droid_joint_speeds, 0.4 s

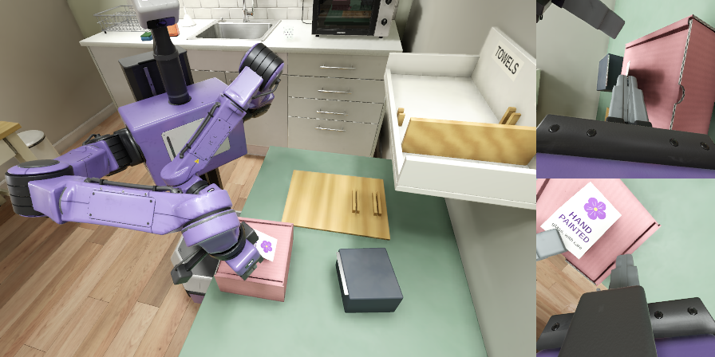R joints 119 26 69 72 -20 -102 -26, 571 -98 918, -4 24 -97, 99 16 0, 0. L joints 136 -12 64 107 35 108 17, 478 -68 904, 91 23 -33, -27 -26 -93, 0. Torso joints 558. Base. Camera 838 -204 1418, -62 39 -68, 58 82 -6

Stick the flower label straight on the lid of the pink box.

[-0.05, -0.16, 0.04, 0.23, -0.18, 0.30, 0.20, 1.00, -0.06, -0.08, -0.03, -0.02, -0.03, 0.02, 0.07, 1.00, -0.001, 0.000, 0.000, 0.000]
